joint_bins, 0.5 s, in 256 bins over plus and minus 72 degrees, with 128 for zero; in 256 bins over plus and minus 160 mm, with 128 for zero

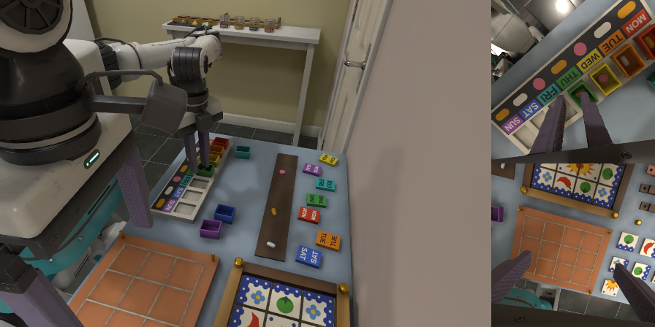R joints 123 52 -83 119 -55 108 -107, 318 -208 224, 0 0 -100, 0 -100 0, 128. L joints 88 54 -77 139 -82 99 48, 290 189 51, 0 0 -100, 61 79 0, 24. Torso joints 241. Base. Camera 474 -357 504, -9 78 -62, 99 14 3

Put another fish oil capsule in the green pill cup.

128 128 128 128 128 128 128 255 124 129 126 130 123 126 117 47 128 128 128 128
